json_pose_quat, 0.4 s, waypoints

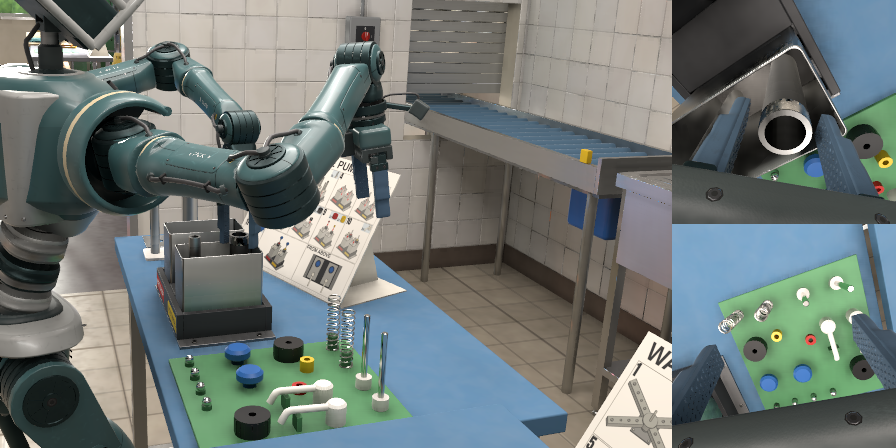R 361 -415 316, 14 -6 -99, -44 -90 -1, 101. L 329 -93 172, 0 -1 -100, 42 -91 1, 52. Base. Camera -458 -1290 623, 62 73 -28, 77 -64 4
{"right": {"position": [0.361, -0.415, 0.316], "rotation": [0.013, 0.971, -0.224, 0.076], "gripper": 0.101}, "left": {"position": [0.329, -0.093, 0.172], "rotation": [0.005, 0.976, 0.217, -0.001], "gripper": 0.052}, "base": [0.000, 0.000, 0.000]}

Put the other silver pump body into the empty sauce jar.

{"left": {"position": [0.328, -0.092, 0.189], "rotation": [0.008, 0.976, 0.217, 0.001], "gripper": 0.053}}
